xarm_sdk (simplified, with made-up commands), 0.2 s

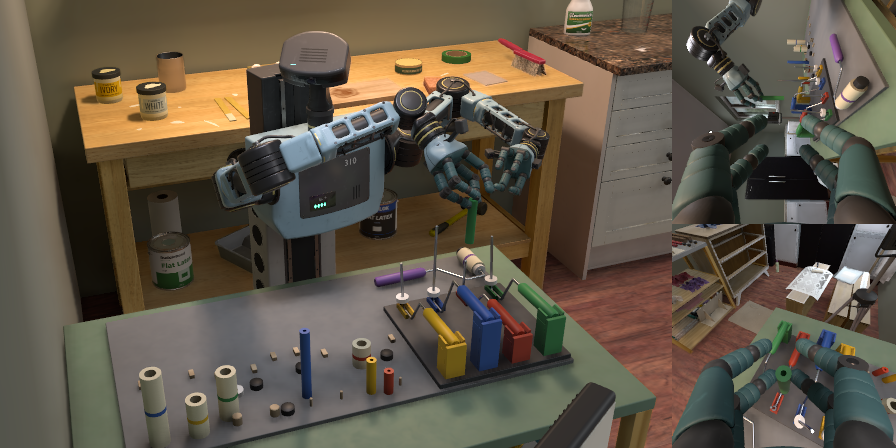R 557 48 277, 79 16 -59, 20 -98 0, 23, tips 19 -20 131, 19 20 131, -19 14 129, -19 -15 129. L 363 310 177, 49 -87 -1, -2 0 -100, 34, tips 18 26 131, 19 -25 130, -19 -25 131, -19 25 131. Base. Camera 1610 -910 950, -76 46 -46, 53 85 -1
right.set_servo_cartesian([556.7, 47.8, 277.2, 179.7, -54.0, 12.0])
right.set_gripper_position(178)
right.move_thumb(18.6, -19.7, 131.1)
right.move_index(18.6, 19.8, 131.0)
right.move_middle(-18.6, 13.6, 128.9)
right.move_ring(-18.6, -14.5, 129.0)
left.set_servo_cartesian([363.3, 309.9, 176.9, -90.5, -0.8, -150.4])
left.set_gripper_position(262)
left.move_thumb(18.4, 25.8, 130.6)
left.move_index(18.6, -24.9, 130.4)
left.move_middle(-18.6, -25.3, 130.7)
left.move_ring(-18.6, 25.4, 130.6)
base.move(0.0, 0.0, 0.0)

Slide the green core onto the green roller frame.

right.set_servo_cartesian([538.9, 107.6, 281.8, 180.0, -53.9, 16.3])
right.set_gripper_position(179)
right.move_thumb(18.6, -20.0, 131.1)
right.move_index(18.6, 19.7, 131.0)
right.move_middle(-18.6, 1.4, 123.2)
right.move_ring(-18.6, -1.9, 123.4)
left.set_servo_cartesian([363.2, 310.1, 176.9, -90.5, -0.8, -150.4])
left.set_gripper_position(268)
left.move_thumb(18.4, 25.9, 130.6)
left.move_index(18.6, -25.0, 130.4)
left.move_middle(-18.6, -25.4, 130.7)
left.move_ring(-18.6, 25.5, 130.5)
